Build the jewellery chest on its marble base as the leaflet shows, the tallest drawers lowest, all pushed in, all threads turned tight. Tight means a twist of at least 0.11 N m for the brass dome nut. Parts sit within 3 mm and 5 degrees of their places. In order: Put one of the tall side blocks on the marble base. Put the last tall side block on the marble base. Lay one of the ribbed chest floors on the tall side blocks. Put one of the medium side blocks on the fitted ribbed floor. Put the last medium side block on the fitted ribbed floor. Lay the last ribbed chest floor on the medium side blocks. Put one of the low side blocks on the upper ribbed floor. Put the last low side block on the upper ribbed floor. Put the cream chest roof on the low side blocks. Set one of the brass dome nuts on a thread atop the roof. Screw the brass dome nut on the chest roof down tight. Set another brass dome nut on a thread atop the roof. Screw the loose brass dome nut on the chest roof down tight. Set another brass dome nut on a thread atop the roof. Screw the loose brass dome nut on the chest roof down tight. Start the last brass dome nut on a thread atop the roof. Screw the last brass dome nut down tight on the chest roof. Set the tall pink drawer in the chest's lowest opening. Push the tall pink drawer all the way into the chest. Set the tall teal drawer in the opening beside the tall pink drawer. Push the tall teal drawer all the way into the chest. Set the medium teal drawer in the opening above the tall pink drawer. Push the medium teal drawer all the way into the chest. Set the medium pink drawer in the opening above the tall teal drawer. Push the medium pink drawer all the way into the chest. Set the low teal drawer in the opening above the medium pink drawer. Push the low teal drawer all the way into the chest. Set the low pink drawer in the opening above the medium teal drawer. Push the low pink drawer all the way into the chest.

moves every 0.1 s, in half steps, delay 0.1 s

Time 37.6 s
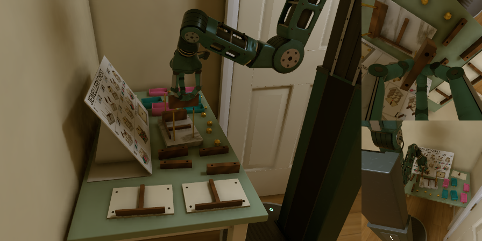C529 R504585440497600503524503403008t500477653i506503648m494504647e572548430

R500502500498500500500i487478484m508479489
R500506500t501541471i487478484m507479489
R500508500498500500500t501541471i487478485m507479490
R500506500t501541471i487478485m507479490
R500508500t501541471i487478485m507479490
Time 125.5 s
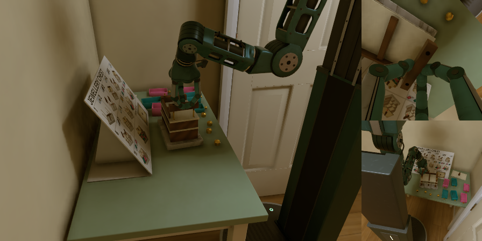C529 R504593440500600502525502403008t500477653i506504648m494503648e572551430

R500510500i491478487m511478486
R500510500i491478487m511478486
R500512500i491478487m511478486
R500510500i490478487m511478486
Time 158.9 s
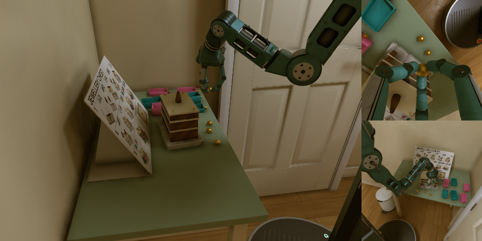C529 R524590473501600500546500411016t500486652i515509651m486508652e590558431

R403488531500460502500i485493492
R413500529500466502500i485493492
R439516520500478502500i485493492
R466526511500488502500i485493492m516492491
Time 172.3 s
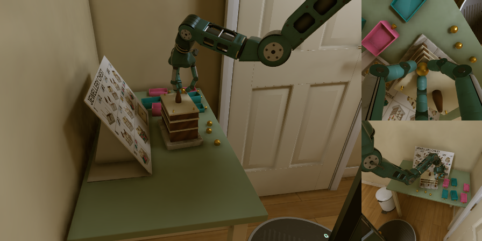C529 R502594480500600499551499414023t500481651i517510652m482510652e571547439

Rt500503501
Rt500506500m501500500
R500502500498514500500t500503498i497498498m504498498
R500500502498556500500t500506497i492495497m508495496
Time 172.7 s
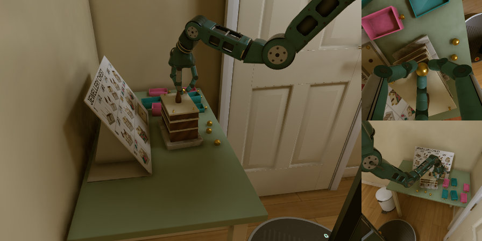C529 R502594480500600500571500429020t500483653i518511653m485509653e573549439

R502498502500594500500i492495497m509495496
R502496502502608500500t500506497m509495495
R502496502500612498500t500507497i493496497m511494495
R504496502500612500500t500509496i491495495m512493493
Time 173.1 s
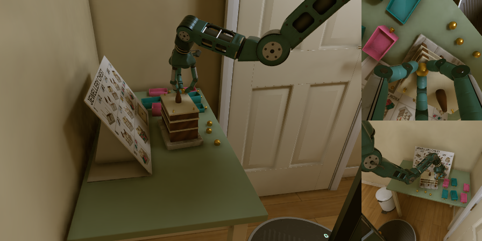C529 R502595480500600500522500402017t500484652i516509652m485508653e567545439

R504496500500610500500t500510495i489494494m514492492
R502498498500604500500t500511495i488493493m516491491
R498500498500594498500t500509496i489494495m514492493
R498500498500562498500t500503499i496498499m505497498
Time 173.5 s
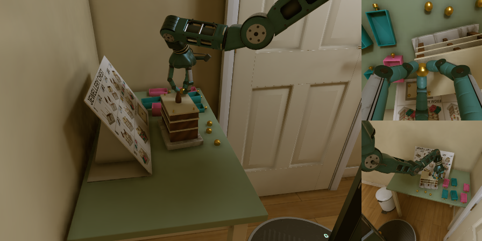C529 R503595480499600499445499416016t500485652i515509651m486508652e555533442

R500498498500520500500t500499500i501500500m499501500
R502498498500470500500t500499500m498501500
R504496500500430500500t500499500i501501500m498501500
R504496502500406500500t500498500i502501500m498501500
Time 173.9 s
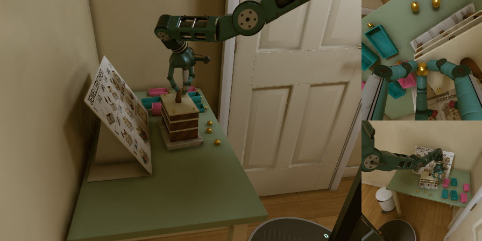C529 R502595480500600500427500432019t500483653i517510652m485509653e551528444

R500498502500394500500t500497500i503502500m498501500
R498500500500390500500t500498499i502501499m498501499
R498502500500388500500t500498500i499500500
R498502500500388502500i499500501
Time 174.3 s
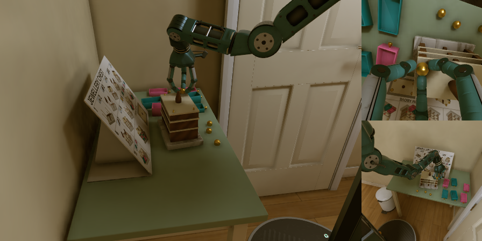C529 R502594480501600499498499400025t500480653i519511652m482510653e563542439

R502504498500388502500t500498500i500500501
R502502498502412502500t500505500i497499500m504498500
R502502500502458500500i496498500
Ri496498500
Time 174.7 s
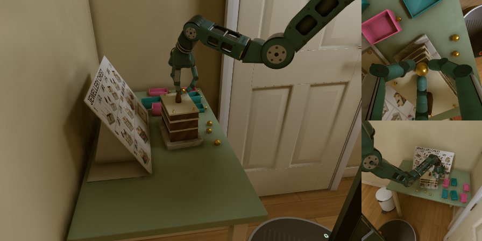C529 R502594480500600500567500426025t500480652i518510652m482511652e573549439

Rt500500499i496498500m504498500
Rt500502499i499499499m501500500
Rt500507497i493496496m506497497
Rt500512495i487493493m511493493
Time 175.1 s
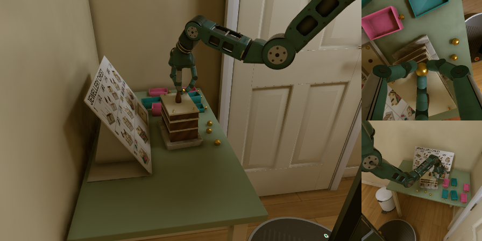C529 R502595480500600500571500429019t500483652i516509653m485509653e573549439

R500500500500524500500t500514494i483490491m516491491
R500498502498568500500t500511495i486492493m512493493
R500496502498600500500t500509496i490494495m510494495
R500496502500610500500i489493494m511493494
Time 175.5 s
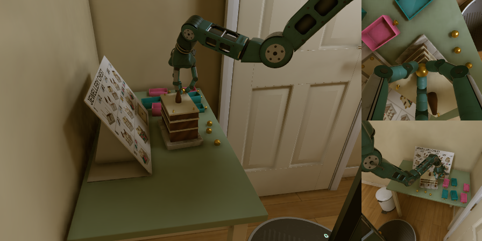C529 R502595480500600499545499410016t500485652i514508652m485508652e571548439

R502496500502612500500t500511495i487492493m513492493
R504496500502612500500t500512495i485491492m515491492
R502496500502608500500t500512494i485491491m516491491
R498498498500602500500
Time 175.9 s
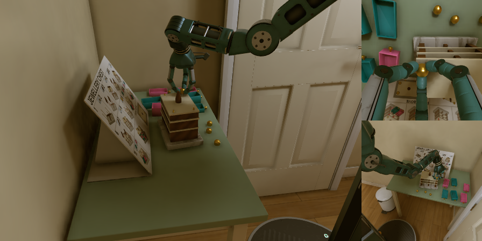C529 R503595480500600500465500406016t500485652i514508652m485509652e560539440

R498500498500586500500t500508496i490494494m511494494
R498498498500550500500t500502499i498499499m502499499
R498498500500506500500t500499500i501500500m499501500
R500496500498456500500t500499500i501501500m498501500
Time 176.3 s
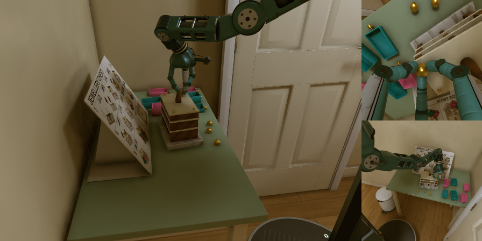C529 R503595480500600500425500434018t500484652i515509652m485509652e550526445

R504496502500418500500t500499500i501501500m498501500
R504498502500398500500t500498500i501501500m498501500
R500500500500392500500t500497500i502501500m498501500
R498500500500388500500m498501500
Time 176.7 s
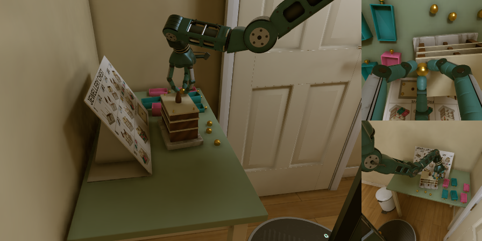C529 R503594480500600499475500403022t500482653i517510652m482510652e559537441

R498500502500386500500t500498500m499501500
R500502500500388502500
R502504498500394502500t500503500i498499500m502499500
R502504498502430500500t500506500i496498500m504498500
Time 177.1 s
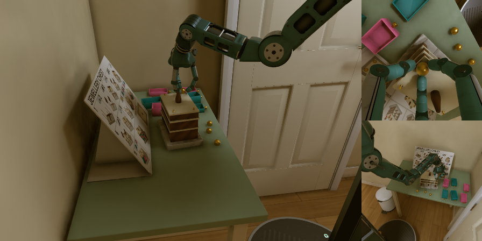C529 R502594480500600499554499416026t500479653i518511652m481511652e570547439

Ri496498500
Ri496497500m504498500
R500502498498506500500t500500499i499500500m504497500
R500500500498542500500t500506497i494497497m505497497
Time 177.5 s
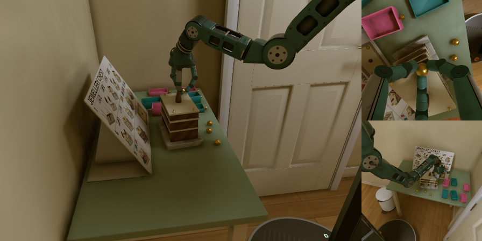C529 R502595480500600500571500429019t500483653i516509653m484509653e573549439

R500498502500584500500t500511495i488493493m510494494
R500498504500606500500t500515493i483490490m515491490
R502496502500612500500
R502496500502612500500m516491491
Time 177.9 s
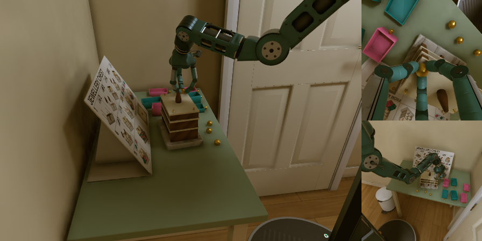C529 R502595480500600499518499402016t500485652i514508652m485509652e568546439

R504494500502612500500
R502496498500606500500
R498498498500600500500t500512494i485491491m515491491
R498498498500572500500t500506497i493496496m507496496
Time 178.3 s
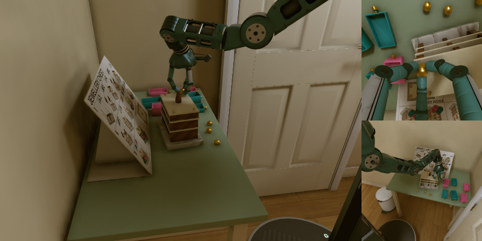C529 R503595480500600500442500418015t500485652i514508652m485508652e556534442

R498498498500534500500t500500499i500500501m499500500
R498498500500484500500t500499500i501500500
R502496502500436500500t500499500i501501500m499501500
R504496502500408500500t500499500i501501499m498501500
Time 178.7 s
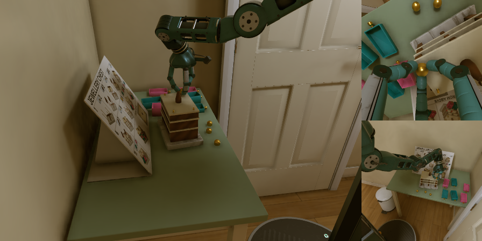C529 R503595480500600500433500426019t500483652i516509653m484509652e551527444

R502496502500396500500t500497500i502501499m497502500
R498500500500390500500
R498502500500388500500t500497500
R498502500500386500500
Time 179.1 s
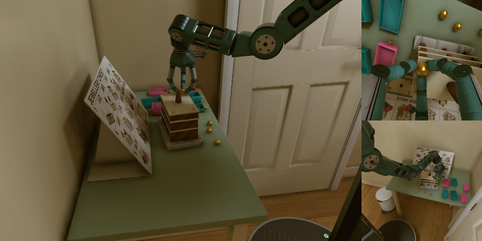C529 R502594480500600499504499400025t500480653i518510652m481511652e563541440

R500502498500388500500
R502504498502406502500t500505500i497498501m504498500
R504504500502448502500
R502502500500484500500t500505500i496498500m504498500
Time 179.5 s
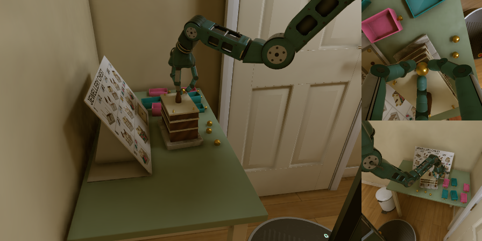C529 R502595480500600500569500428023t500481653i517510653m482510653e573549439

Rt500500499i495497500m504497500
R500500500498518500500i499499500m505497500
R500498502498560500500t500505498i495497497m504497498
R500498502500596498500t500511496i489493493m510494494
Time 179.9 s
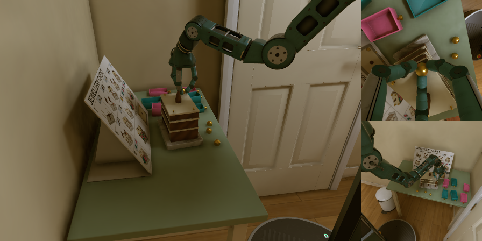C529 R503595480500600499564500423019t500482652i515509654m485509654e573549439

R500498504502610498500t500514495i484491491m514492491
R500496502502612500500t500514494i484490491m516490490
R502496500502612500500
R502496500500610500500
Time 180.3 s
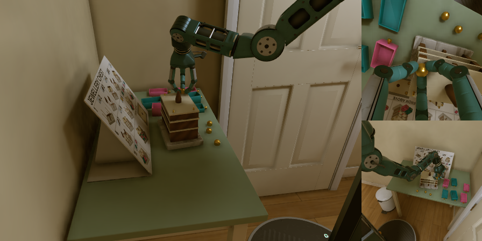C529 R503595480500600500489500401016t500485652i514508652m485508652e564543439

R500498500500604500500
R498500498500592500500t500509496i488493494m513492493
R498498498500558500500t500503499i496498498m504497498
R498498500500516500500t500499500i501500500m499500500
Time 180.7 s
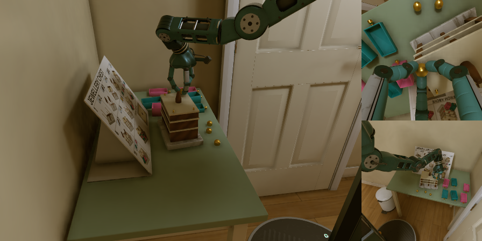C529 R503595480500600500427500432016t500484652i514508652m485508653e552529444

R500498502500464500500t500499500m499501500
R504496502500424500500t500499500i501501500m498501500
R504496502500400500500t500498499i501501499m498501500
R500498502500392500500t500497499i502501499m497502499
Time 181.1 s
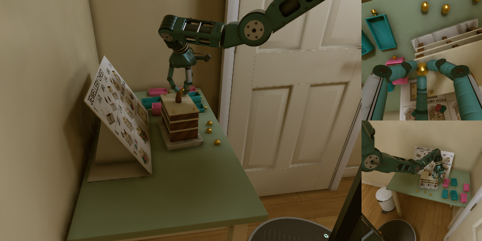C529 R503594480500600500453500412021t500482653i516509653m483510653e555533442

R498500500500388500500
R498502500500388500500t500498500m499501500
R500502500500388500500i501501500
R502504498500388502500i500500501
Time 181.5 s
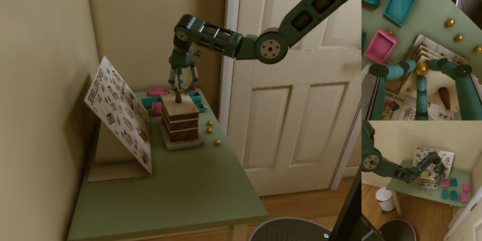C529 R502594480501600499532499405026t500479652i518510652m481511652e567545439

R502502498500420502500t500504500i497498500m504497500
R502502498i496498500
R500502500500494500500t500504501i495497500m505497500
Rt500499500i496498500m505497500
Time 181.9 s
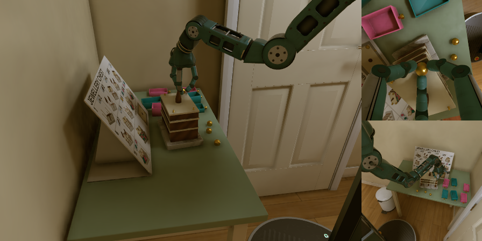C529 R502594480500600500571500430020t500482652i516509652m484509653e573549440

Rt500501500i499499500m501499500
Rt500506497i493496496m507496496
R500500500500502500500t500511495i487492492m513493492
R500500502500532500500t500513494i484491490m516491490
R498496504500578500500t500509496i489493494m511494494
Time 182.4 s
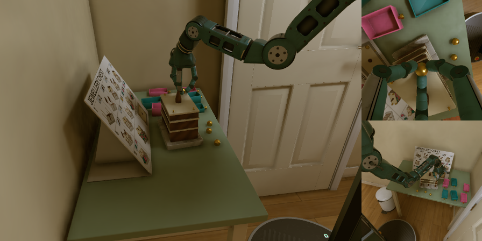C529 R502595480500600500571500429017t500483652i515508652m486508652e574549440

R500494504500604500500
R500494502502612500500t500509496i488493494m513493493
R502496502502612500500t500510495i486492492m515492491
R504494502500612500500t500512494i484491491m516491490
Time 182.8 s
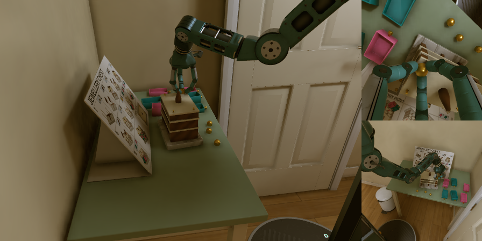C529 R503595480500600499512499401016t500484652i514508652m486508652e566544439

R502496500500608500500m517491490
R500498498500602498500i484492491
R498498498500580500500t500506497i491495495m509495495
R498498500500542500500t500501500i499500500m501500500
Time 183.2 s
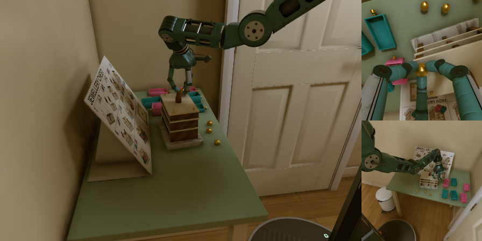C529 R503595480500600500437500422016t500484652i514508652m486508652e553531443

R500496500500494500500t500499500i501500500m499501500
R502494502500444500500t500499500i501501500m498501500
R504496502500412500500t500498499i501501499m498501499
R504498500500398500500t500498499i501501499m498501499
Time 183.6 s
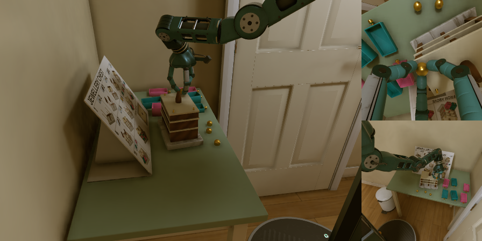C529 R502594480500600500437500422020t500482652i517510653m484509653e553530443

R500500500500390500500t500498500m498501500
R498500502500388500500
R498502502500388500500i501501500
R500504498500388500500t500499500
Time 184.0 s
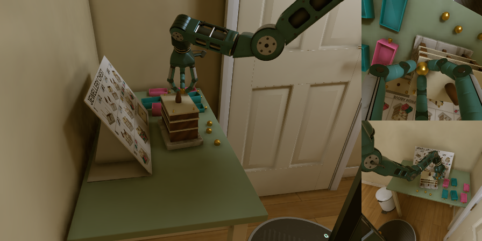C529 R502594480500600499510499401024t500480652i517510652m482510652e565543439

R502504496500400500500t500502501i498499501m502499501
R502502498502440502500t500504501i497498501m504498501
R502502500i496498500m504497500
R502502500500498500500t500505500i495497500m506497500
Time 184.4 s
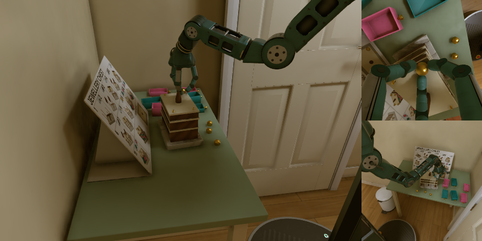C529 R502594480500600500570500429022t500482653i517510653m483510653e573549439

R500502500498510500500t500502499i499499499m502499499
R500500502498550500500t500507497i493496496m508495496
R500498504500590498500t500511494i487492492m514492491
R500498502500610498500t500514492i483490490m518490489
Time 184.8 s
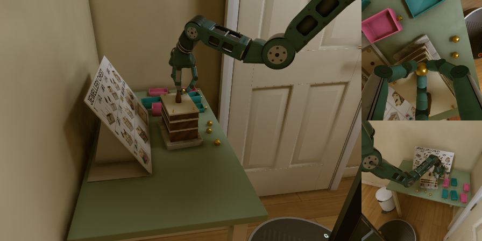C529 R502595480500600499560500420018t500483653i515509653m485509653e572548439

R502496502502612500500t500513493i484491491
R504494500502612500500
R504494500500610500500t500512494
R502496500500606500500
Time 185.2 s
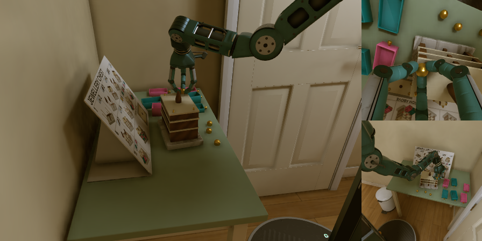C529 R503595480500600500483500401016t500485652i514508652m486508653e562540440

R498498498500598500500t500510495i487492493m515491492
R498498498500566500500t500504498i494497497m506496497
R498498498500524500500t500499500i501500500m499500500
R500496500500472500500m499501500
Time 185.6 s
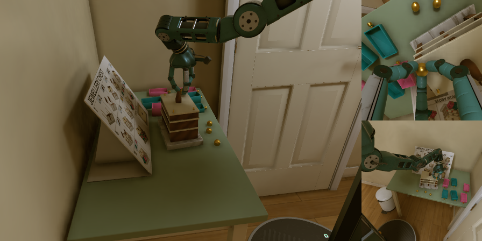C529 R503595480500600500426500433016t500484652i514508652m486508653e551526445

R504496502500430500500t500499500i501501500m498501500
R504496502500404500500t500499500i501501500m498501500
R500498500500392500500t500497499i502501499m498501499
R498500500500390500500m498501499
